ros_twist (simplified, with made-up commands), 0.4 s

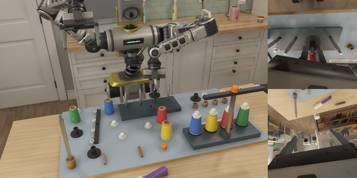R 516 -277 1358, 72 0 -70, 0 100 0, 110. L 325 58 998, 15 -4 -99, 25 97 0, 22. Base. Camera 1401 -266 1652, -85 17 -50, 22 98 -4

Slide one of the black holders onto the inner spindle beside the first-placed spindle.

right_twist: {linear: {x: 0.000, y: 0.000, z: 0.000}, angular: {x: 0.00, y: 0.00, z: 0.00}}
right_gripper: {position: 0.110}
left_twist: {linear: {x: 0.000, y: 0.000, z: -0.099}, angular: {x: 0.00, y: 0.00, z: 0.00}}
left_gripper: {position: 0.015}
cmd_vel: {linear: {x: 0.000, y: 0.000}, angular: {z: 0.000}}
